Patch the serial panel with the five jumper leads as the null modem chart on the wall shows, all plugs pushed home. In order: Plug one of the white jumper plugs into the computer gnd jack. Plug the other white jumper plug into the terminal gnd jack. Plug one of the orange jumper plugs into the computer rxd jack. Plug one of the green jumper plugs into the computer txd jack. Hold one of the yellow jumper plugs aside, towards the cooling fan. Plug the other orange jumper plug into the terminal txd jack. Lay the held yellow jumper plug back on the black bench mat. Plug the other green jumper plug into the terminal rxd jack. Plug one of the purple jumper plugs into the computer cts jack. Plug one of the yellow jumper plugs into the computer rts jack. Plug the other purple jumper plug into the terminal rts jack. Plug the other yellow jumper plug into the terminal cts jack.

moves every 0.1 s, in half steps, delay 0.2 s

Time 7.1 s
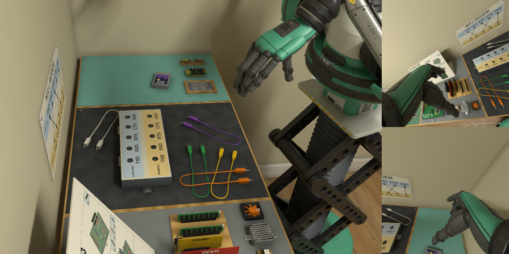C539 R468620566482591463403491525072t515488623i516605624m506543574r490540566l479539560e576596616 L547608423500600500593500537096t515512623i521394624m504394625r487393622l472396602e617606379

R477590448477506497500e471568499
R481584430479500499500e465560490
R486570415482496500500e464554486
R492562405484494500500e460548481
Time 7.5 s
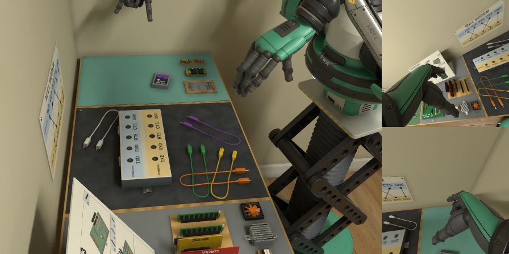C539 R463639559481583448405498532072t515488623i516605624m506543574r490540566l479539560e570609616 L547608423501600500593500537096t515512623i521394624m504394625r487393622l472396602e617606379

R495550401486492501500e460534479
R499540402488490503500e461522476
R503532409492490502500e466520477
R507526416494490501500e470516478
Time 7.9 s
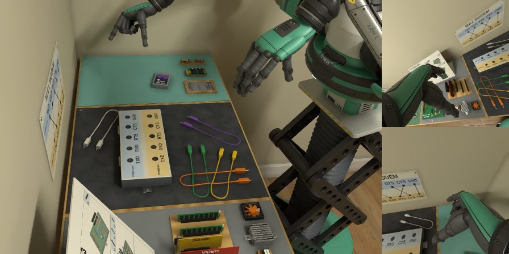C539 R461650539483577438404501527072t515488623i516605624m506543574r490540566l479539560e562617611 L547608423501600500593500537096t515512623i521394624m504394625r487393622l472396602e617606379

R508518428495490503500e472512478
R509512442497492503500e480504484
R507508459496494501500
R504506474498496500500
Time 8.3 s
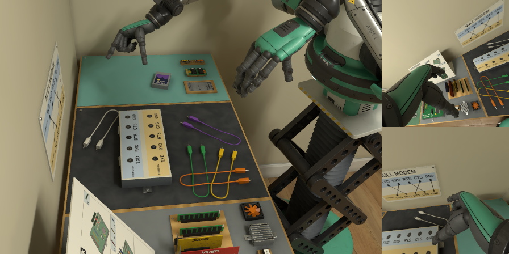C539 R462655523486574434402500520072t515488623i516605624m506543574r490540566l479539560e556620606 L547608423501600500593500537096t515512623i521394624m504394625r487393622l472396602e617606379

R502502489
R501500496
hold
hold
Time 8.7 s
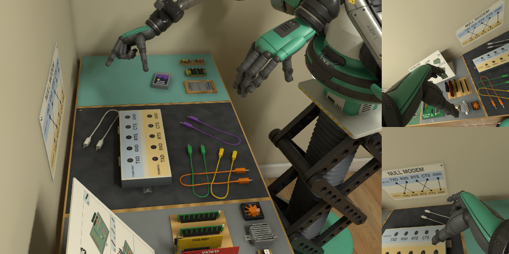C539 R463656518488573433402500518072t515488623i516605624m506543574r490540566l479539560e554620605 L547608423501600500593500537096t515512623i521394624m504394625r487393622l472396602e617606379

R500502498
R493516487t500506501i499495501
R485534473t500511501i499489501
R475558455t500512501i500489501
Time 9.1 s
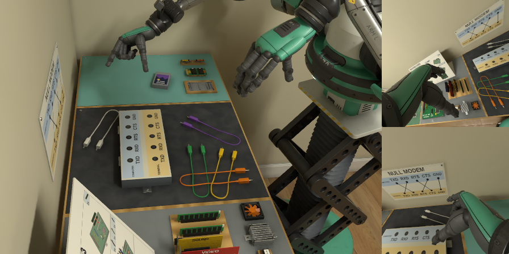C539 R463657517488573433402500518070t515489623i515604624m506543574r490540566l479539560e554621604 L547608423500600500593500537096t515512623i521394624m504394625r487393622l472396602e617606379

R467576438t500513500i500488500
R457592424t500513500i500487500e450548428
R453602417t500513500i500487500e448552412
R457600416500502502500t500514500i500487500e457554407
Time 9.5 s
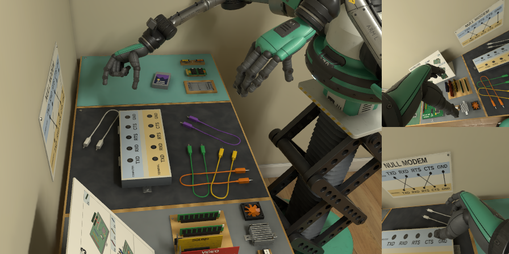C539 R456672505488573433402501518046t515505624i515588625m506543574r490540566l479539560e545629594 L547608423500600500593500537096t515512623i521394624m504394625r487393622l472396602e617606379

R467592424t500512500i500488500
R477572440t500510500i500488500
R483552457t500508500i500495500
R491526478t500507500i500496500
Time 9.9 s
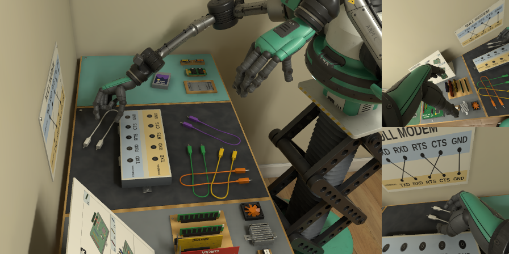C539 R449691490488573433402500518023t515520624i515573625m506543574r490540566l479539560e539639576 L547608423501600500593500537096t515512623i521394624m504394625r487393622l472396602e617606379

Rt500503500i500497500
R500498500t500499500i500499500
Rt500509498i501489498m500500498r500500498l500500498
R500500498t500501500i500498500m500501500r500501500l500500499
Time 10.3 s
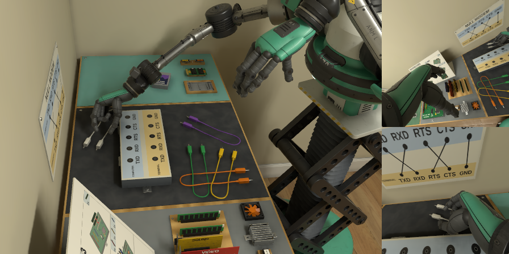C539 R448694487487573433402500519016t515525624i515569625m506543574r490540566l479539560e538641572 L547608423500600500593500537096t515512623i521394624m504394625r487393622l472396602e617606379

R494508483500502500500t501510498i501491498m500500499r500500499l500500499
R491518469500504500500t500497501i499504501m500500501r500500501l500500501
R493524469
R495524479500504502500
